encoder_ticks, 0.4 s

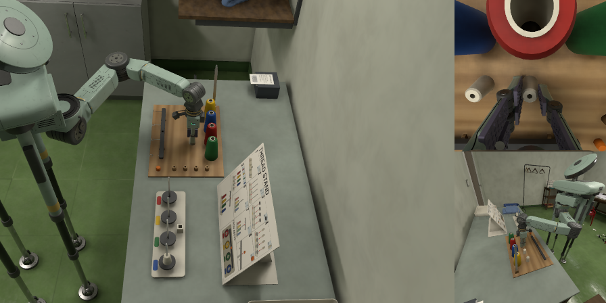R joints -49 94 85 106 84 94 143, 710 -36 847, 0 0 -100, -35 -94 0, 23. Torso joints 615. Base. Camera 230 -1210 2187, 33 58 -74, 91 -41 8
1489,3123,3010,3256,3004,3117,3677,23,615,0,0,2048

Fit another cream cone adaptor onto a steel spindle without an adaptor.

1498,3146,2982,3256,2974,3137,3663,15,615,0,0,2048
